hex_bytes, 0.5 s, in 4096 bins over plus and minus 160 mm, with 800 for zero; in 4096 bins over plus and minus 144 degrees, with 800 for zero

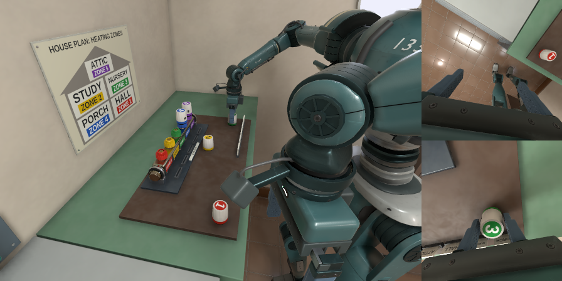R 102 474 927, 0 100 0, 20 0 98, 47. L 106 285 175, 0 100 0, -7 0 100, 110. Base. Camera 520, 0 54 84, 100 0 0

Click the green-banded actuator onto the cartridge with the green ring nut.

8237A3767800800800B81800800800800800800000800800800
